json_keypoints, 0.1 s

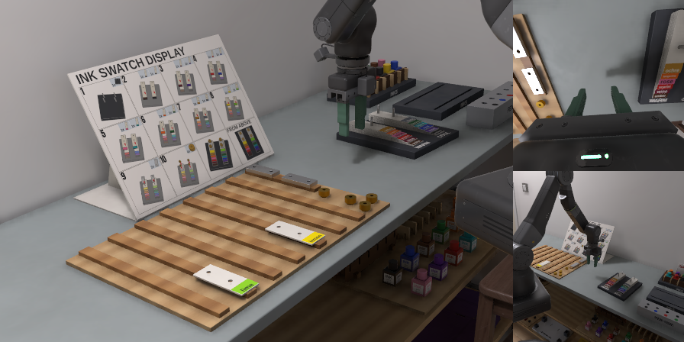R 526 79 92, 0 0 -100, 33 -95 0, 47. Base. Camera -626 911 566, 82 -43 -37, -48 -88 -4
{"arm": {"points": [526.0, 79.7, 212.1, 515.5, 110.9, 92.0, 537.2, 47.8, 92.3]}, "base": [0.0, 0.0, 0.000]}

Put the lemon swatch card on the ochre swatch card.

{"arm": {"points": [492.5, 124.3, 212.7, 481.1, 155.8, 92.7, 503.3, 92.8, 92.6]}}
